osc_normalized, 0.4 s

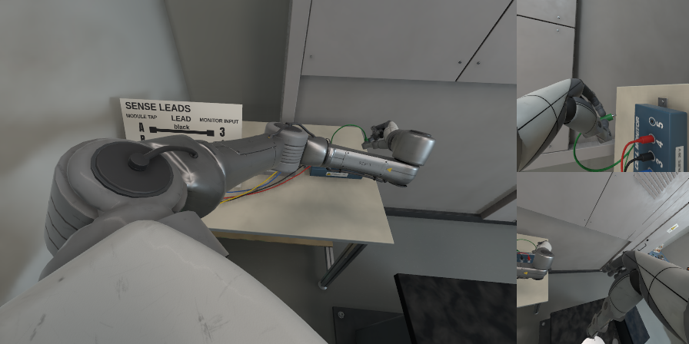R 544 -144 558, 0 0 -100, 100 0 0, 104, tips 9 -10 133, 25 112 135, 7 113 135, -11 113 131. L 796 216 150, 3 70 -71, -99 -6 -9, 0, tips 18 -39 122, 20 -61 123, 7 -49 66, -11 -47 59. Base. Head 46 51. Camera 111 54 706, 44 46 -77, 72 -70 0

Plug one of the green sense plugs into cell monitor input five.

[0.000, 0.000, 0.000, 0.000, 0.000, 0.000, -1.00, 0.000, 0.000, 0.000, 0.000, 0.000, 0.000, 0.000, 0.000, 0.000, 0.000, 0.000, 0.000, -0.064, -0.046, -0.288, 0.291, 0.124, -0.143, 1.00, -0.003, 0.006, 0.001, -0.001, -0.007, 0.000, 0.000, 0.000, 0.006, 0.000, 0.002, 0.007, 0.000, 0.000, 0.000, 0.000, 0.000]
